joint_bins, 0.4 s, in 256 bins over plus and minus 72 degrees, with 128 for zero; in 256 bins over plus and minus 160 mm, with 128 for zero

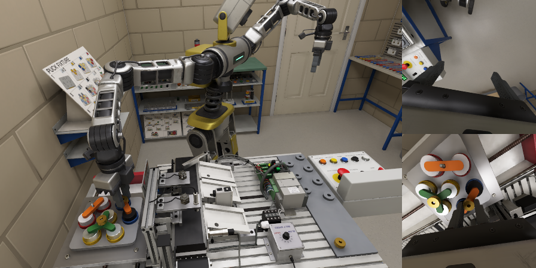R joints 79 127 -95 81 -81 78 115, 67 -691 991, 0 1 -100, -30 95 1, 24. L joints -32 134 43 108 -55 81 -137, 397 245 1162, 0 0 -100, 0 100 0, 110. Torso joints 477. Base. Camera 512 -958 1485, -46 71 -53, 85 52 -4

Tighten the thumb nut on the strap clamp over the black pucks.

123 128 128 128 132 125 204 91 128 128 128 128 128 128 128 255 128 128 128 128
